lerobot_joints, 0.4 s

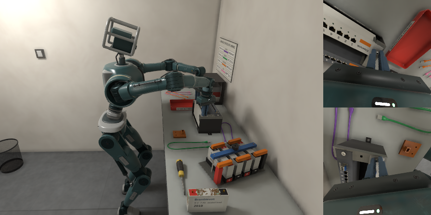R joints 110 23 -119 78 -66 75 110, 539 -132 139, -1 0 -100, -90 -45 0, 9. L joints 91 23 -88 76 -89 93 -108, 538 104 139, -1 0 -100, -32 95 1, 9. Torso joints 390. Base. Camera 250 -1205 712, 2 90 -44, 100 -2 0
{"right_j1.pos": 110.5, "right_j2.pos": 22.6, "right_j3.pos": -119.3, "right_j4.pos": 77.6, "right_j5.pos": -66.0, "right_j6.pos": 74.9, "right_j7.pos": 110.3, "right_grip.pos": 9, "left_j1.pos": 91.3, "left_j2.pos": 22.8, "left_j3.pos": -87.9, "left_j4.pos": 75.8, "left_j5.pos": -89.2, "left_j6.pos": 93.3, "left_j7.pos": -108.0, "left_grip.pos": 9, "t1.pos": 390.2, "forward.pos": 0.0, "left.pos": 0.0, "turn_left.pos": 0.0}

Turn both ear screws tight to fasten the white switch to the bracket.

{"right_j1.pos": 114.1, "right_j2.pos": 20.1, "right_j3.pos": -126.0, "right_j4.pos": 77.3, "right_j5.pos": -60.5, "right_j6.pos": 71.1, "right_j7.pos": 159.9, "right_grip.pos": 0, "left_j1.pos": 91.1, "left_j2.pos": 22.8, "left_j3.pos": -87.5, "left_j4.pos": 76.0, "left_j5.pos": -89.6, "left_j6.pos": 93.5, "left_j7.pos": -159.2, "left_grip.pos": 0, "t1.pos": 390.8, "forward.pos": -0.1, "left.pos": -0.1, "turn_left.pos": 0.0}
